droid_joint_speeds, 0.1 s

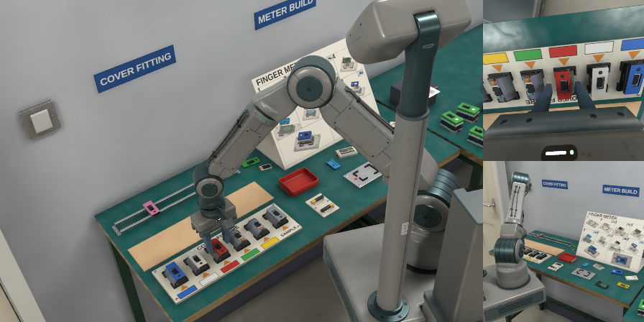R joints -51 43 22 102 -23 40 62, 267 479 47, 1 1 -100, -39 92 0, 42. Torso joints 530. Base. Camera -796 545 1174, 77 -11 -63, -21 -98 -8

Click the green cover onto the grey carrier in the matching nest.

[0.44, -0.10, 0.20, -0.12, 0.12, 0.33, -0.58, 0.62, 0.000, 0.000, 0.000, 0.00]
